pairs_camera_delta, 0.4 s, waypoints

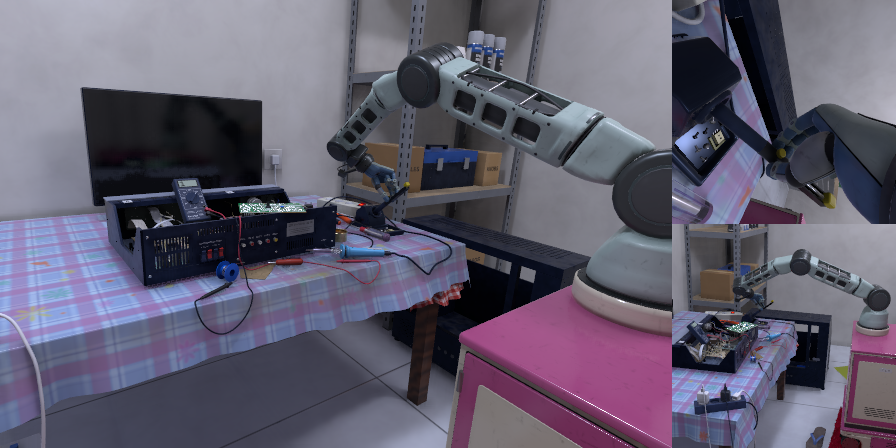R 165 -80 1233, 32 90 -30, 82 -11 56, 12, tips 13 27 105, 20 52 105, 5 52 105, -9 36 47, -18 35 43. Camera 347, 5 -96 -26

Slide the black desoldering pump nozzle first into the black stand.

position x=-12 y=+11 z=+20 grip=-12 thumb thumb_x=+1 thumb_y=+15 thumb_z=-5 index index_x=-1 index_y=-7 index_z=-2 middle middle_x=+0 middle_y=-7 middle_z=-3 ring ring_x=+0 ring_y=-1 ring_z=+0 little little_x=+0 little_y=+0 little_z=+0
